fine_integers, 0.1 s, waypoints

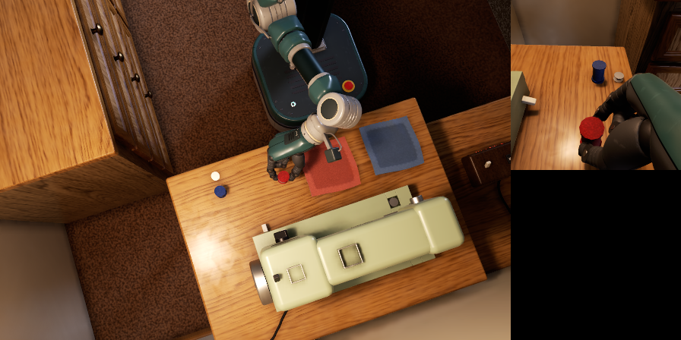R 437 -290 71, 50 -19 -84, -33 -94 1, 10, tips 15 28 124, 15 64 126, 6 44 69, -10 41 62, -21 40 56. Camera 552 -387 1120, -14 4 -99, 32 95 -1
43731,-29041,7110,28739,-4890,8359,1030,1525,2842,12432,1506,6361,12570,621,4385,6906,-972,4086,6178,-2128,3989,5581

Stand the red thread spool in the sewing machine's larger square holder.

47197,-27628,20735,29275,-2963,8591,0,1543,3308,12342,1543,5932,12473,614,4370,6870,-977,4116,6097,-2136,4024,5540
